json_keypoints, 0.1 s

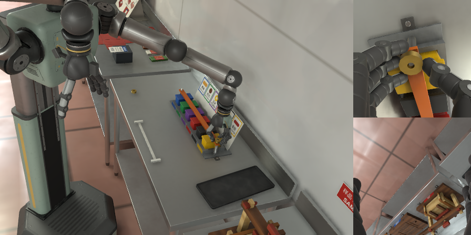R 455 -311 548, 0 0 -100, 0 100 0, 126, tips 0 -75 145, 23 74 147, 0 74 147, -23 74 147. L 670 325 98, 1 1 -100, -84 -54 -1, 25, tips 0 21 144, 23 -13 144, 0 -22 147, -23 -12 144. Base. Camera 1033 -917 1101, -35 74 -58, 86 49 11
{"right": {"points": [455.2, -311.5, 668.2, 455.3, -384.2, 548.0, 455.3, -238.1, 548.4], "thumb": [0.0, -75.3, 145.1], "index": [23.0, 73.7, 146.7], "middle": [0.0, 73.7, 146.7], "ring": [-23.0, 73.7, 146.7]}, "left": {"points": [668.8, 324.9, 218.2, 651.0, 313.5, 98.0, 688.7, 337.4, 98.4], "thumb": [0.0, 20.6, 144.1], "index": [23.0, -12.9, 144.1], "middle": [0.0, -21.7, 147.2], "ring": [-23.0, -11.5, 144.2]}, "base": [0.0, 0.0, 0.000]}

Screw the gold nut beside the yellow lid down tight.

{"right": {"points": [455.1, -310.8, 668.5, 455.0, -383.6, 548.3, 455.1, -237.5, 548.7], "index": [23.0, 73.6, 146.8], "middle": [0.0, 73.6, 146.8], "ring": [-23.0, 73.6, 146.8]}, "left": {"points": [659.9, 320.2, 217.9, 652.7, 314.9, 97.3, 677.7, 330.7, 98.7], "thumb": [0.0, 1.0, 136.4], "index": [23.0, -8.0, 142.5], "middle": [0.0, -4.7, 142.1], "ring": [-23.0, -6.8, 142.6]}}
